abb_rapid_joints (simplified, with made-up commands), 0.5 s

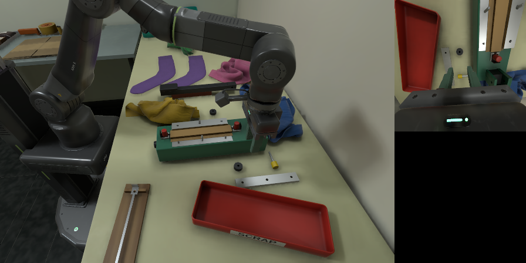R joints 9 49 48 2 83 -20, 687 -152 121, -1 4 -100, -20 98 4, 33. Torso joints 329. Base. Camera 597 -527 529, -10 70 -71, 99 10 -4
MoveAbsJ [8.5,49.5,48.5,1.9,82.7,-20.4], v10, fine, tool0;
g_MoveTo 33.3;
Set_torso [329.0];
Set_base [0.0,0.0,0.0];

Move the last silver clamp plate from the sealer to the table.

MoveAbsJ [-2.0,34.0,77.0,-9.3,67.6,-6.2], v300, fine, tool0;
